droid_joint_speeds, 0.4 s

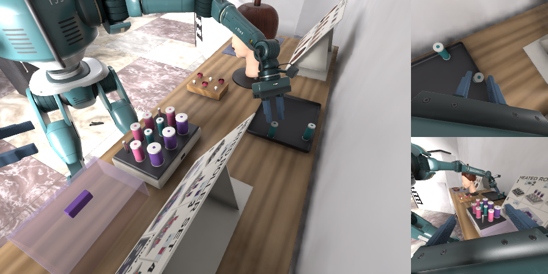R joints 23 27 -5 103 -67 85 -70, 424 -114 216, -6 99 -9, 98 8 21, 110. L joints 89 69 -104 68 -72 42 -21, 586 510 87, 56 -13 -82, -22 -97 0, 34. Torso joints 269. Base. Camera 897 32 550, -57 38 -73, 55 83 0

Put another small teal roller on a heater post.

[0.00, 0.00, 0.00, 0.00, 0.00, 0.00, 0.00, 0.00, -0.18, -0.12, 0.02, -0.16, 0.11, -0.12, -0.12, 0.75, 0.000, 0.000, 0.000, 0.000]
